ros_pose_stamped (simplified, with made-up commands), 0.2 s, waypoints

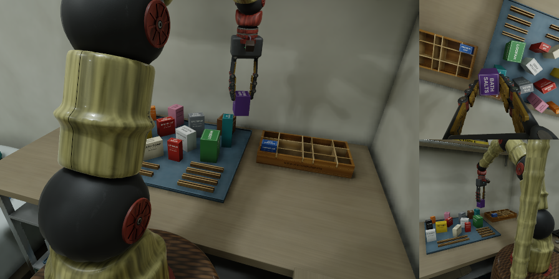R 668 -194 210, 0 1 -100, -13 99 1, 48. Base. Camera -209 -159 515, 87 7 -49, 9 -100 1
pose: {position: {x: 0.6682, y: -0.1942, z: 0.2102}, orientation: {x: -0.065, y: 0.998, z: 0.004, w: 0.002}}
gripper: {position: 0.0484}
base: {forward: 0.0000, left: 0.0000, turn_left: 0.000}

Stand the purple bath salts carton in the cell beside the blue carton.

pose: {position: {x: 0.6480, y: -0.2575, z: 0.2095}, orientation: {x: 0.025, y: 1.000, z: 0.000, w: 0.001}}
gripper: {position: 0.0448}
base: {forward: 0.0001, left: 0.0000, turn_left: 0.000}
